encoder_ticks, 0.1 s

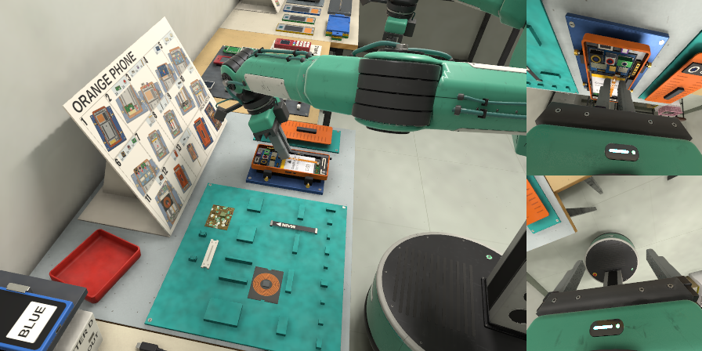R joints 91 36 -79 124 97 -99 88, 440 -105 959, 0 0 -100, 0 -100 0, 110. L joints 101 34 -119 76 125 -91 42, 604 246 851, -47 -8 -88, 15 -99 1, 14. Torso joints 537. Base. Camera 423 982 1406, 23 -73 -64, -94 -34 6
3089,2458,1144,3456,3155,923,3053,110,3201,2436,694,2916,3476,1013,2532,14,537,0,0,2048

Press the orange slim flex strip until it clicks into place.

3089,2458,1144,3456,3155,923,3053,110,3208,2450,698,2948,3478,1013,2549,14,537,0,0,2048
